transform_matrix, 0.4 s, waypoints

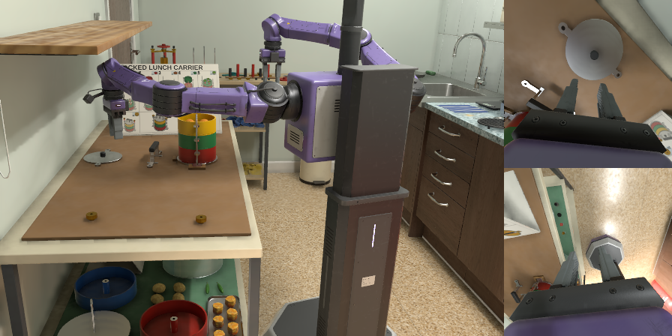R 555 34 233, 0 0 -100, -18 -98 0, 39. L 426 658 92, 0 -1 -100, 98 20 0, 38. Base. Camera -1227 800 536, 88 -34 -33, -35 -93 2
right matrix: 0.984 -0.179 0.003 0.555 -0.179 -0.984 0.004 0.034 0.002 -0.005 -1.000 0.233; gripper: 0.039
left matrix: -0.197 0.980 0.002 0.426 0.980 0.197 -0.007 0.658 -0.007 0.001 -1.000 0.092; gripper: 0.038
base: 0.000 0.000 0.000

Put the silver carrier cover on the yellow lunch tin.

right matrix: 0.983 -0.185 0.002 0.555 -0.185 -0.983 0.002 0.034 0.001 -0.002 -1.000 0.233
left matrix: -0.231 0.973 0.004 0.420 0.973 0.231 -0.001 0.708 -0.002 0.004 -1.000 0.064; gripper: 0.036
base: 0.000 0.000 -0.001
